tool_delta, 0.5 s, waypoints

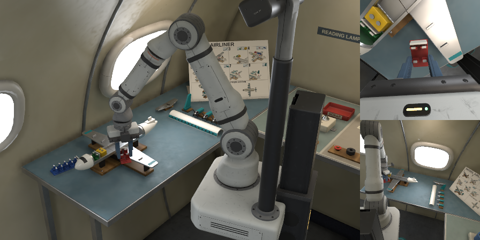R -211 969 1462, 0 100 0, 95 0 31, 35. Base. Camera 1080, 0 49 87, 100 0 0

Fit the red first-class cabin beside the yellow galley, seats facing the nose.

R583472478499500586491 B500500500
